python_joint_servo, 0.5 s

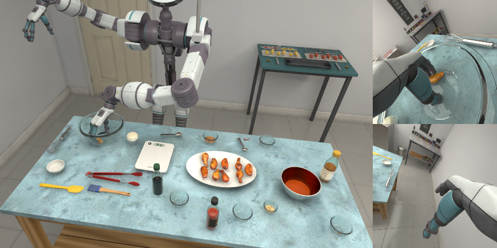R joints 111 131 -67 116 94 -86 5, 192 -740 448, 1 0 -100, 94 -34 1, 119, tips 21 -14 152, 30 130 154, 6 130 155. L joints 87 5 -107 106 31 -79 98, 525 -255 35, 6 -2 -100, -96 27 -7, 73, tips 21 -11 153, 30 -104 155, 6 -105 155. Torso joints 561. Base. Camera 1605 468 1060, -78 -16 -61, -22 97 3
right.servo_j([1.937, 2.283, -1.163, 2.023, 1.648, -1.493, 0.080])
right.gripper.move(0.119)
right.move_thumb(0.021, -0.014, 0.152)
right.move_index(0.030, 0.130, 0.154)
right.move_middle(0.006, 0.130, 0.155)
left.servo_j([1.515, 0.094, -1.871, 1.849, 0.547, -1.372, 1.715])
left.gripper.move(0.073)
left.move_thumb(0.021, -0.011, 0.153)
left.move_index(0.030, -0.104, 0.155)
left.move_middle(0.006, -0.105, 0.155)
torso.move(0.561)
base.move(0.000, 0.000, 0.000)

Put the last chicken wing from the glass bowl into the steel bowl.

left.servo_j([1.514, 0.094, -1.870, 1.851, 0.553, -1.374, 1.713])
left.gripper.move(0.072)
left.move_middle(0.006, -0.104, 0.155)
